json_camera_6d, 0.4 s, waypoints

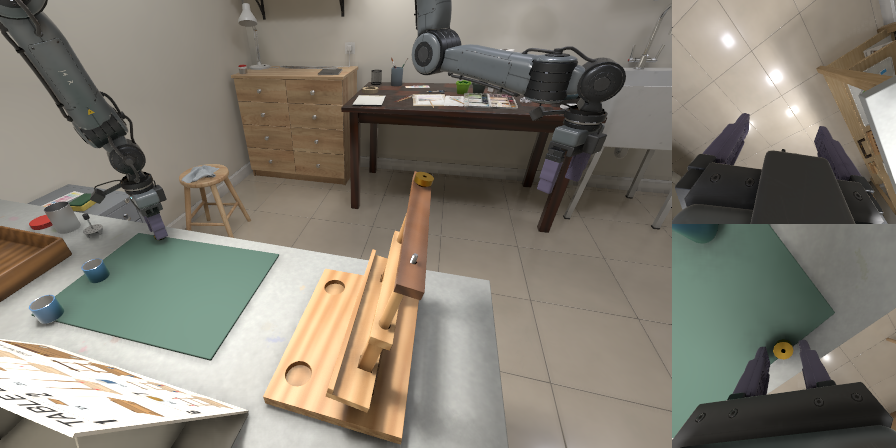R -477 15 870, 4 83 56, -67 -39 63, 42. L 501 -98 728, 4 83 56, -87 30 -39, 94. Base. Camera 513, -4 -83 -56
{"right": {"position": [-0.477, 0.015, 0.870], "rotation": [-0.738, 0.402, -0.542, -0.674, -0.391, 0.627], "gripper": 0.042}, "left": {"position": [0.501, -0.098, 0.728], "rotation": [0.493, 0.469, -0.733, -0.869, 0.304, -0.391], "gripper": 0.094}, "base": [0.000, 0.000, 0.000]}

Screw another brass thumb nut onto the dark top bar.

{"right": {"position": [-0.476, 0.028, 0.877], "rotation": [-0.738, 0.401, -0.543, -0.674, -0.391, 0.627], "gripper": 0.042}, "left": {"position": [0.501, -0.098, 0.728], "rotation": [0.493, 0.468, -0.733, -0.869, 0.304, -0.391], "gripper": 0.094}, "base": [0.000, 0.000, 0.000]}
